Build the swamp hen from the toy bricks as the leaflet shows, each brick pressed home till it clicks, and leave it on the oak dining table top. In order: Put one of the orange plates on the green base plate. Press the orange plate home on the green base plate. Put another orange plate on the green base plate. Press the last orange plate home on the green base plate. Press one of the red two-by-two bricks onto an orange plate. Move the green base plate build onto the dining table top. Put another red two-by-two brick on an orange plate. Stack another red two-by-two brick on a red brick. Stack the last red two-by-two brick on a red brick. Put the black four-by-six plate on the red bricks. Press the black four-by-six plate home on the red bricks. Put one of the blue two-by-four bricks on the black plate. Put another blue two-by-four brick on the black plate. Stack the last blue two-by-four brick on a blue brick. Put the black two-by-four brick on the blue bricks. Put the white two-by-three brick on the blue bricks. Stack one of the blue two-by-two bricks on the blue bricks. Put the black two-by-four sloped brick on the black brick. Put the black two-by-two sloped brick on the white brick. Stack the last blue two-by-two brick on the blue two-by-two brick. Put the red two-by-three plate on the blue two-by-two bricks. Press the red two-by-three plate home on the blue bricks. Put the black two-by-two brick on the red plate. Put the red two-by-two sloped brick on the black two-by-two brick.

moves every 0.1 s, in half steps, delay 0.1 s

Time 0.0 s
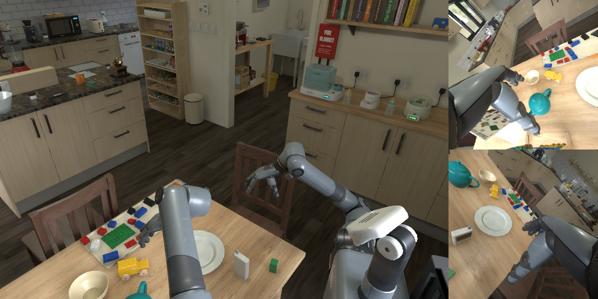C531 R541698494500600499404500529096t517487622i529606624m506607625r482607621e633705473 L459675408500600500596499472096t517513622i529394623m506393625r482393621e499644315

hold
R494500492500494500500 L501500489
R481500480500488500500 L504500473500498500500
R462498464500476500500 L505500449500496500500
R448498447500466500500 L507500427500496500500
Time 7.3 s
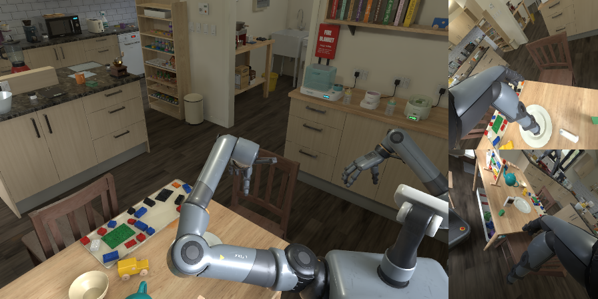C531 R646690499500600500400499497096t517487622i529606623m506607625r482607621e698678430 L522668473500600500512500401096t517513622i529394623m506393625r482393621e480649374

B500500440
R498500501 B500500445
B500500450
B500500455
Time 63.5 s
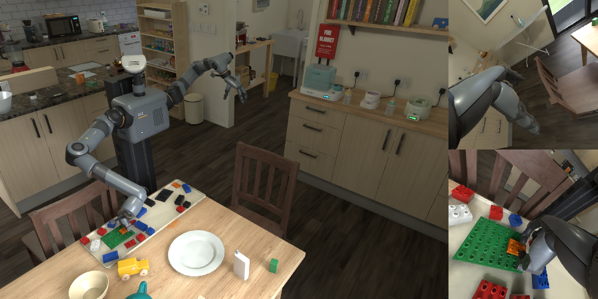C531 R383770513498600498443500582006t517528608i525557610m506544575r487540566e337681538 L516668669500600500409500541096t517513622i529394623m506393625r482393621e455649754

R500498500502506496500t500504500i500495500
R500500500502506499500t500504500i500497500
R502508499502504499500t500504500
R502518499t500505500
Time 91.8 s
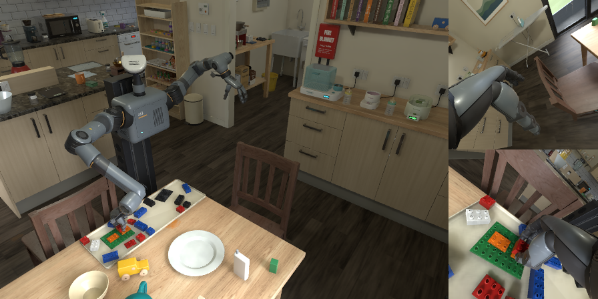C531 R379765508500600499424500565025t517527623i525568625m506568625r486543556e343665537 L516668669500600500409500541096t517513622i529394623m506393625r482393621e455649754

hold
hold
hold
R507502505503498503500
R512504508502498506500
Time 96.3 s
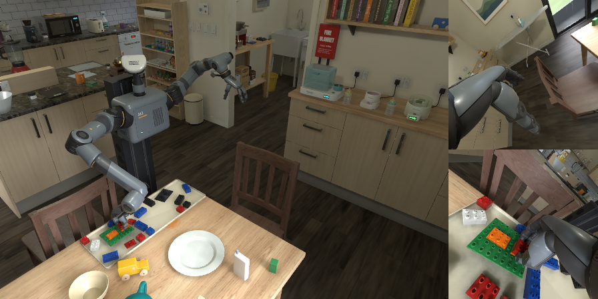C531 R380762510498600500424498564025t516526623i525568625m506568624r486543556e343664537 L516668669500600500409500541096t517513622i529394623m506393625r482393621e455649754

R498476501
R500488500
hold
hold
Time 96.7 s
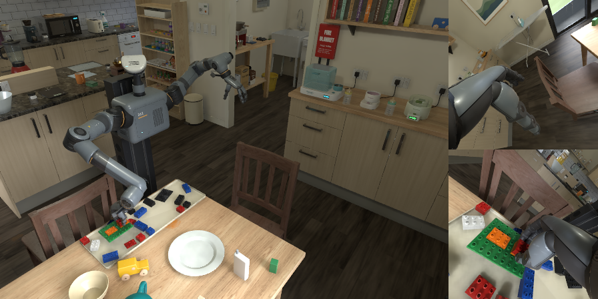C531 R380757510498600500424498564025t516526623i525568625m506568624r486543556e342662537 L516668669500600500409500541096t517513622i529394623m506393625r482393621e455649754

hold
R501500502
R517500504500506500500
R538500508500516500500
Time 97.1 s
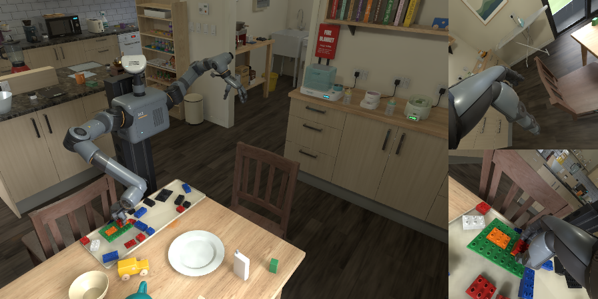C531 R380757510498600501424498564025t516526623i525568625m506568624r486543556e342662537 L516668669500600500409500541096t517513622i529394623m506393625r482393621e455649754

R561500514500526500500
R577498517500532500500
R586498519500536500500
R589500520500538500500
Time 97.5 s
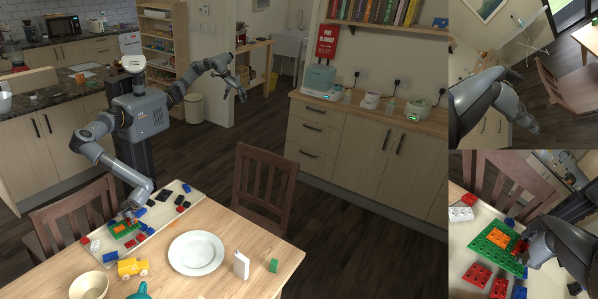C531 R392757512498600501436498577025t516526623i525568625m506568624r486543556e349665536 L516668669500600500409500541096t517513622i529394623m506393625r482393621e455649754

R588500521500540500500e558512498
R586500519500540500500
R588498518499538498500
R588500521500538497500
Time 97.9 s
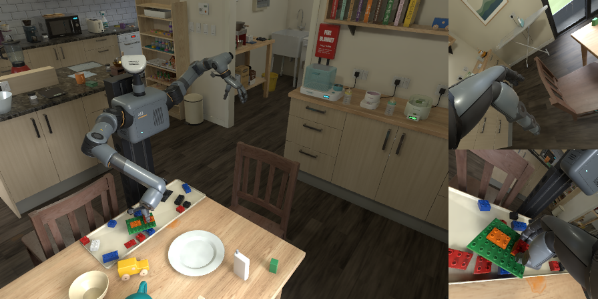C531 R412757517498600501461498592025t516526623i525568625m506568624r486543556e362668536 L516668669500600500409500541096t517513622i529394623m506393625r482393621e455649754

R589498520502538499500
R586498519500538500500
R588500521500538500500e550508510
R588500521499538498500
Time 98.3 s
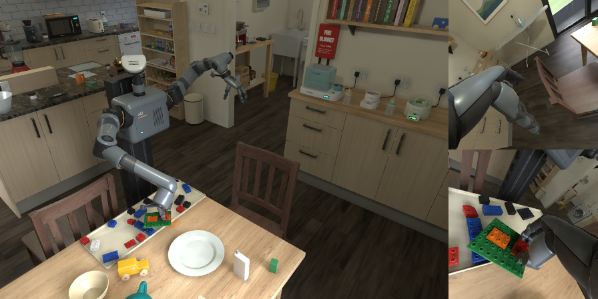C531 R431757521498600502489498599025t516526623i525568625m506568624r486543556e372672537 L516668669500600500409500541096t517513622i529394623m506393625r482393621e455649754

R589498520499538498500
R588500518500538500500
R586500519500538500500
R588500521499538498500t506537485
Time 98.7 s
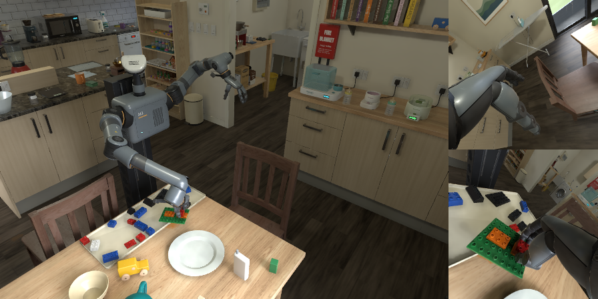C531 R451757525499600503518498598025t516526623i525568625m506568624r486543556e382675541 L516668669500600500409500541096t517513622i529394623m506393625r482393621e455649754

R589498520499538498500
R588498518499538498500
R585500518499538498500
R577504517499538498500
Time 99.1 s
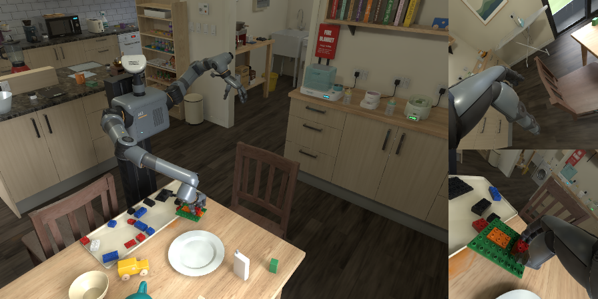C531 R470757529499600503546498589025t517526623i525568625m506568624r486543556e392678545 L516668669500600500409500541096t517513622i529394623m506393625r482393621e455649754

R557514512499526498500
R536528506499514498500
R520542502
R507546499
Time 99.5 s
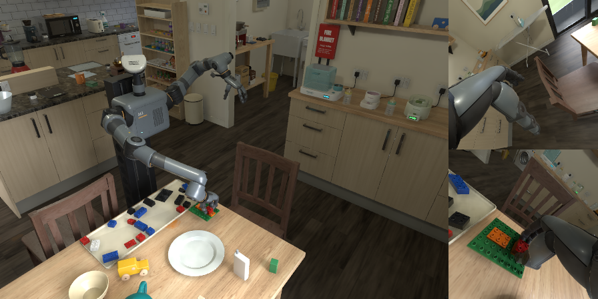C531 R483760532500600502563498578025t517526623i525568625m506568624r486543556e400681551 L516668669500600500409500541096t517513622i529394623m506393625r482393621e455649754

R502536499
R500524500
R500516500
R500514500
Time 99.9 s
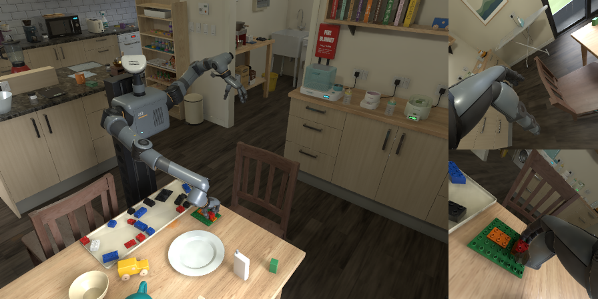C531 R484768532501600502563498578025t517526623i525568625m506568624r486543556e405688557 L516668669500600500409500541096t517513622i529394623m506393625r482393621e455649754

R499508498
hold
hold
hold
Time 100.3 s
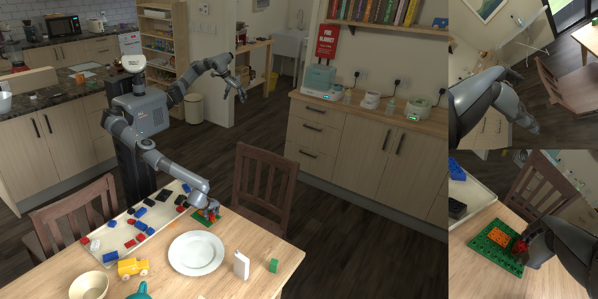C531 R484769532501600502563498578025t517526623i525568625m506568624r486543556e407690561 L516668669500600500409500541096t517513622i529394623m506393625r482393621e455649754

R500500500t502520494i499490497m500490496
R500498500t500499500i500499500m500499500
Ri500501500m500501500
Rt500499500i500502500m500502500
Rt500499500i500502500m500502500
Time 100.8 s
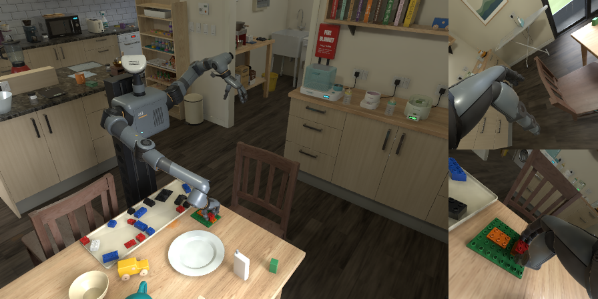C531 R484769532500600502563498578029t517523623i526569625m506569625r486543556e407689560 L516668669500600500409500541096t517513622i529394623m506393625r482393621e455649754

R500496500t500498500i500503500m500503500
R500480500t500494500i500505500m500505500r500499504e468488467
R496462498t500496500i500503500m500503500r500499505e455474452
R482444494t500495500i500505500m500505500r500499505
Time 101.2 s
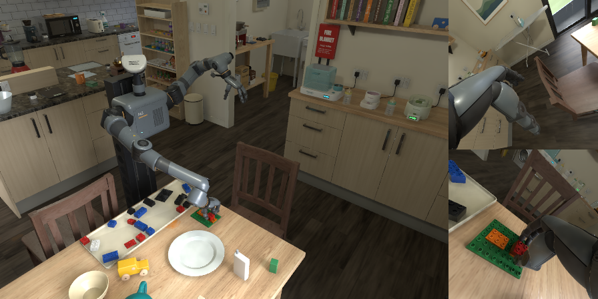C531 R484766532500600502563498578037t517520623i526574625m506573625r487542558e404688557 L516668669500600500409500541096t517513622i529394623m506393625r482393621e455649754

R461438491i500502500m500503500r500499505
R431458482t500498500m500502500r500499505
R407484476r500499504e398466446
R396500472r500499503e403472458
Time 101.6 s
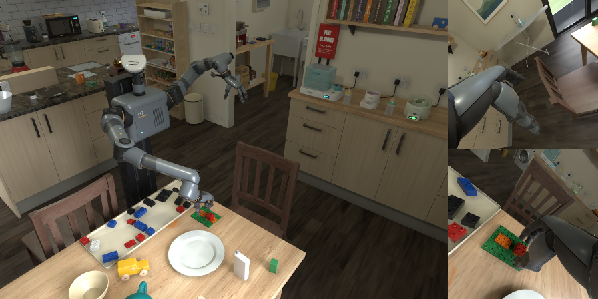C531 R473756529501600501563498578043t517517623i526576625m506577625r487541565e388679544 L516668669500600500409500541096t517513622i529394623m506393625r482393621e455649754

R395502470e412478469
R396502472e410480476
R397500473e416482486
R396502472e421484490
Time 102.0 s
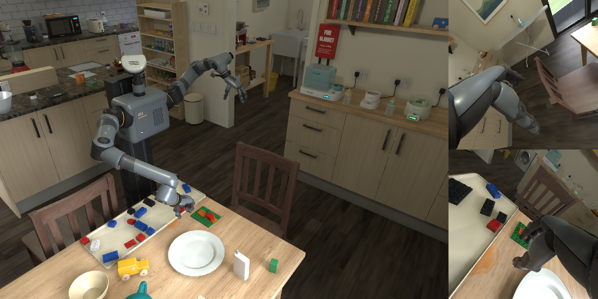C531 R450757523501600502563498578043t517517623i526576625m506577625r487540567e368674536 L516668669500600500409500541096t517513622i529394623m506393625r482393621e455649754

R398504471e425486497
R398504471e429484502
R398504471
R398504471
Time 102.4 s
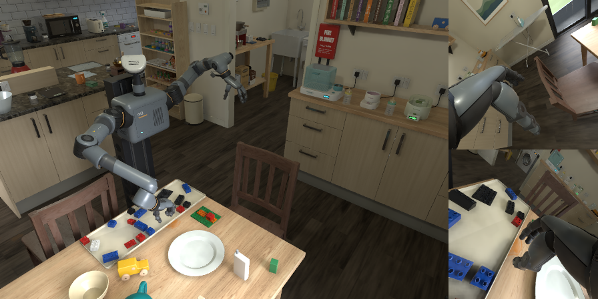C531 R428757516501600502563498578043t517517623i526576625m506577625r487540567e350670535 L516668669500600500409500541096t517513622i529394623m506393625r482393621e455649754

R398504471498500501500
R398504471
R396504469
R398504471
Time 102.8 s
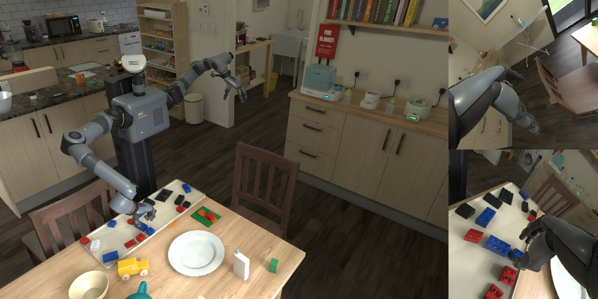C531 R405758510501600501563499578043t517517623i526576625m506577625r487540567e336667538 L516668669500600500409500541096t517513622i529394623m506393625r482393621e455649754

R399504469e465484514
R399504469
R399504469
R398506471498498501500
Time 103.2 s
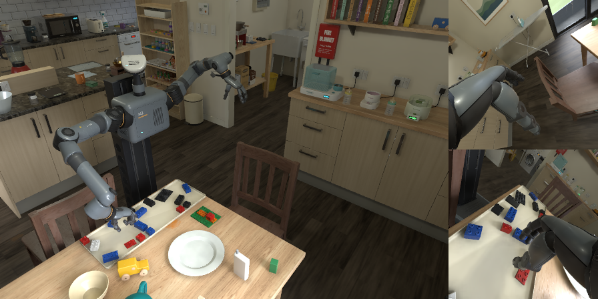C531 R383759504501600501563499578043t517517623i526576625m506577625r487540567e328664541 L516668669500600500409500541096t517513622i529394623m506393625r482393621e455649754

R396504469
R396504469
R399504469
R407504473
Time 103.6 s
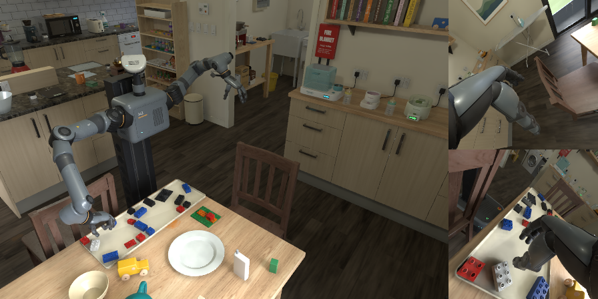C531 R357760496500600500562499578043t517517623i526576625m506577625r487540567e322664544 L516668669500600500409500541096t517513622i529394623m506393625r482393621e455649754

R418504477
R438504481
R459502488
R482500494
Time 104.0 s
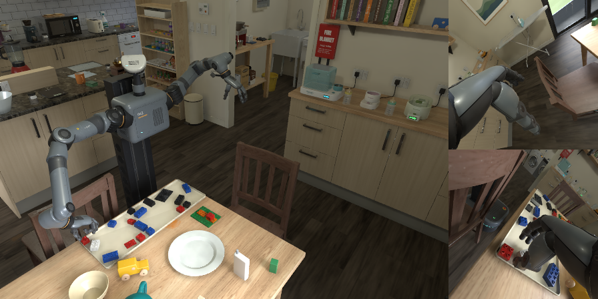C531 R344760493500600500562499578043t517517623i526576625m506577625r487540567e321666544 L516668669500600500409500541096t517513622i529394623m506393625r482393621e455649754

hold
R500500500
hold
R498502501
R491514508500502500500
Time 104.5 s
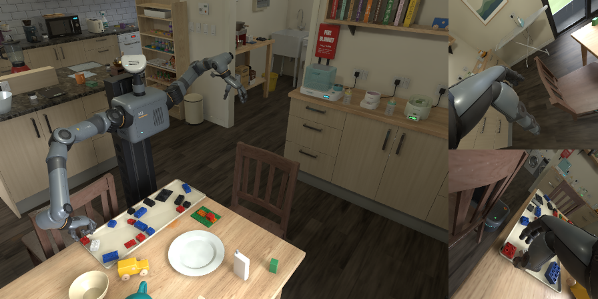C531 R342760492500600500562500578043t517517623i526576625m506577625r487540567e321667544 L516668669500600500409500541096t517513622i529394623m506393625r482393621e455649754

R485526513
R488532510497502500500
R495532504e511508494
R500526500500500500500e515514490
